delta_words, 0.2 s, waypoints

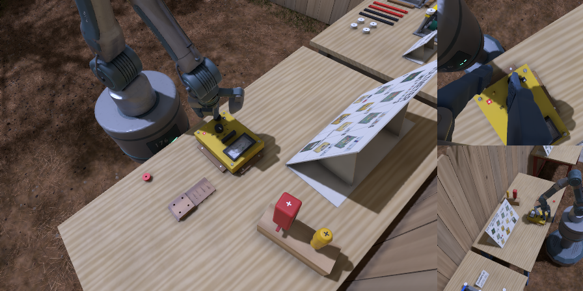R -96 619 534, -2 94 34, 99 7 -13, 34. Base. Camera 697, -11 84 54, 99 13 0

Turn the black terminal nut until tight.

R right 1 down 5 away 17 tipleft 1 B500500500
